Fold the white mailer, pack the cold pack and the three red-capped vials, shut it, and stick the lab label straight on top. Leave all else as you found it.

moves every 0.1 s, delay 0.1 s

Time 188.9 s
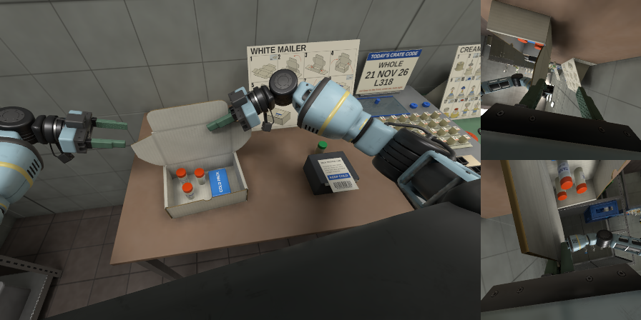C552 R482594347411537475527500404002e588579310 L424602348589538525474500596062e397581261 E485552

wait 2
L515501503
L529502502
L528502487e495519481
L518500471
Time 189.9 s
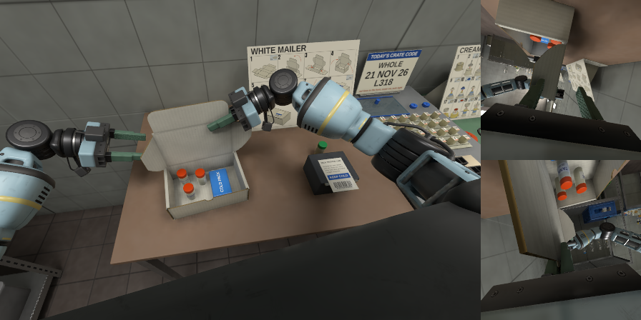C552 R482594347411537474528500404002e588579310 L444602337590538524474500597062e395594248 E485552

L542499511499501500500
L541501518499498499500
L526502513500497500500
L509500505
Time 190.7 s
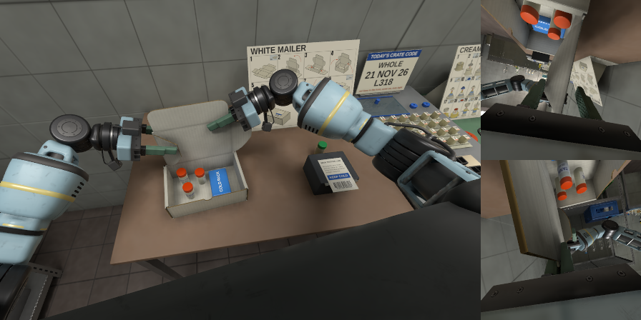C552 R482594348411537476526500404002e588579310 L460602342589538524474500597044e403595253 E485552

R500500499500500500500 L499500500500500500460
L499500500500500500470
hold
hold
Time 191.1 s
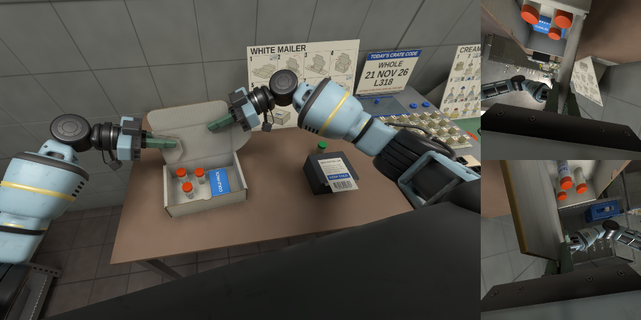C552 R482594348410537476526500403002e589579310 L460602342590538523475500597009e403595254 E485552

hold
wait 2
R500500500500500500519
hold
hold
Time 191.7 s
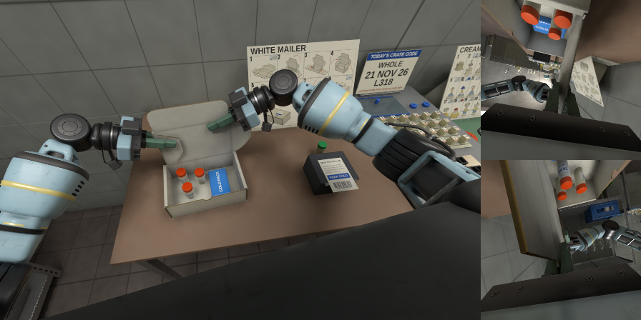C552 R482594348410537476526500403015e588579310 L460602342590538523475500597009e403595254 E485552

hold
R512499503500500500504
R533498509
R548498514
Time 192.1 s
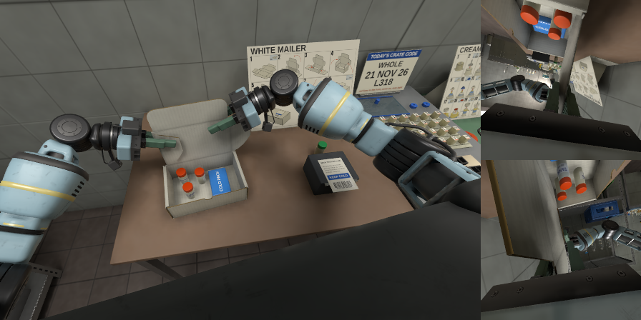C552 R486594348410537476526500403025e592579308 L460602342589538524474500597009e403595254 E485552

R552500515e526493493
R551503516500500500507e522493494
R549508518e516496495
R536513523500499500523
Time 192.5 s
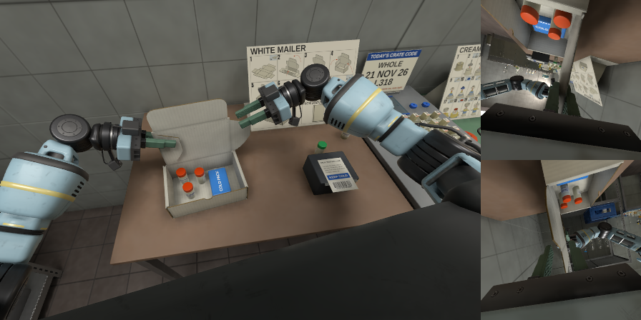C552 R508594356410537476526500403032e602577305 L459602342589538524474500597009e403595254 E485552

R515514532
R493513532500500500515
R473514517
R469512498
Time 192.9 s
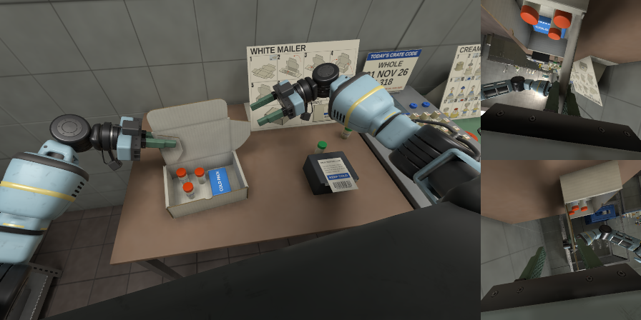C552 R514599367410537476526500404061e593576309 L460602342589538524474500597009e403595253 E485552

R485506478
R498501466e533509484
R494500463e530507486
R483500467500499500500e514506491
